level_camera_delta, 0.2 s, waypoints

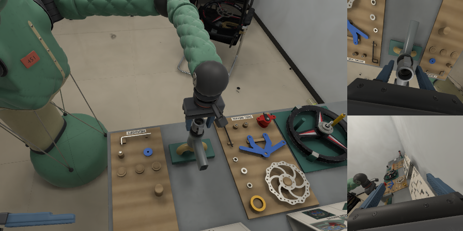R -121 324 -3, 97 23 11, 8 16 -98, 110. L 110 581 388, 0 100 0, -98 0 -20, 58. Base. Camera 772, 4 81 59, 100 -5 0

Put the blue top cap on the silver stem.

R500500500 L500498501500500500500
